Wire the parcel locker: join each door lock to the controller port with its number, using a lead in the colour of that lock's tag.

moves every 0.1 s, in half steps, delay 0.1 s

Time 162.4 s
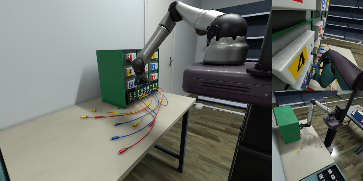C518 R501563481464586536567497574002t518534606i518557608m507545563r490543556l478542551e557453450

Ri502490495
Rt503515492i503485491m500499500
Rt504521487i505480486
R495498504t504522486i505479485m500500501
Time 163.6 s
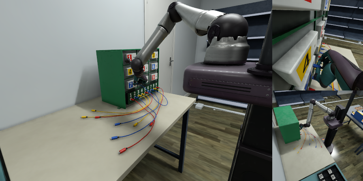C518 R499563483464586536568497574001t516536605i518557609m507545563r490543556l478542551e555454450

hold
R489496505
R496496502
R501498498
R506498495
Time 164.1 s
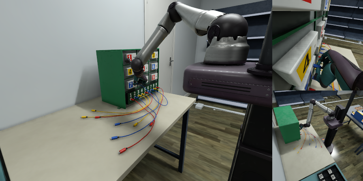C518 R499563483464586537567497574000t516536605i518557609m507545563r490543556l478542551e555454450

hold
hold
Rt503522486i505478484l500500499
Rt503520487i505479485
Rt502518489i504481487m500500499
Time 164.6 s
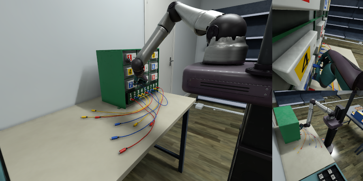C518 R499563482464586536567497574001t517536606i518557609m507545563r490543556l478542551e556453450

Rt502514492i503484490
Rt501508496i502492495
Rt500501500i500499500m500500501
R502498497t500498500i499502500m500500501
Rt500495501i499504500
Rt500491501i499509499m500499503r500499502l500499501
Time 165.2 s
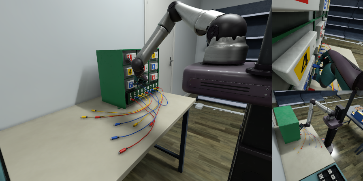C518 R499563482464586536567497574003t517534606i518559609m507545563r490543556l478542550e556453450

Ri499509498m500499506r500496504l500499503
Rt500498500i499505499r500499505l501498506
Rt500501499m500500506r500499503l501499504
R505490496i500499500m500500505r500501505
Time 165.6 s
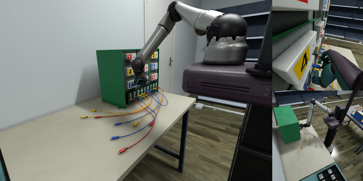C518 R499563482464586536567497574014t517527607i517567608m507544569r490541560l478540555e556453450

R511476491i500499500m500499505l500500502
R522464484e521472491
R533460475r500500502e528464488
R552458459l500500502e535458486
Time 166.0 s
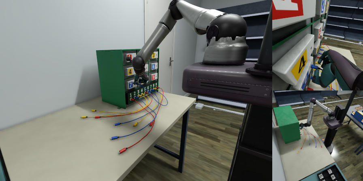C518 R501559481464586537567497574012t517528606i517566608m507543574r490541564l478540557e557451449

R571456443e542448479
R582454416501498498500r500499501e543440472
R584454388501494498500e535438466
R557460363500486500500l501499501e509452467
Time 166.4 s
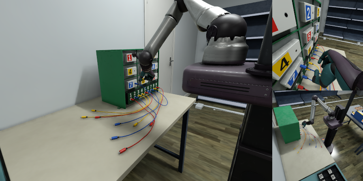C518 R512552471464586537567496574012t517528606i517566608m507543574r490541565l478540559e564442446

R512472346500478500500e469474475
R457492351500472500500e425508488
R408512372500468500500e390538495
R371532409500468500500e380560499
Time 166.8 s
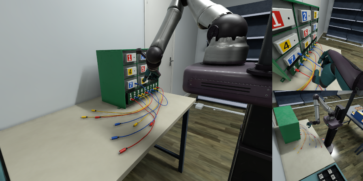C518 R513548447460586532557496582012t517528606i517566608m507543574r490540566l479539560e562437441

R350548451500472500500e386572501
R341560489500476500500e398578498
R341566516500482500500e412580498
R341568533500484500500e422580495
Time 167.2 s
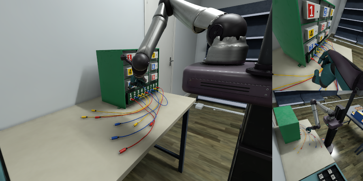C518 R488556439456586526544496590012t517528606i517566608m507543574r490540566l479539560e543447442

R342568541499484502500e429586496
R343568547500484503500
R342568549500486503500
R344568548502486501500
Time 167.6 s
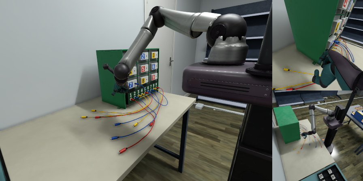C518 R462568446453586522537496593012t517528606i517566608m507543574r490540566l479539560e531461441

R349564549502486501500
R362564544500488500500
R383564539500490500500
R411568532500492503500
